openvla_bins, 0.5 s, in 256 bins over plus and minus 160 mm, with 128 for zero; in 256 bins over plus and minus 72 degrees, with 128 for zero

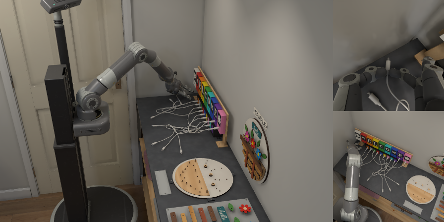R 89 -131 2719, 34 43 84, 90 12 -42, 4, tips 0 -16 159, 30 100 175, 0 11 160, -30 102 173. Base. Camera 2144, -1 -86 -50

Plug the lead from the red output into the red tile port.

126 126 118 128 135 133 0 128 128 128 128 129 128 128 128 128 128 124 130 128 128 128
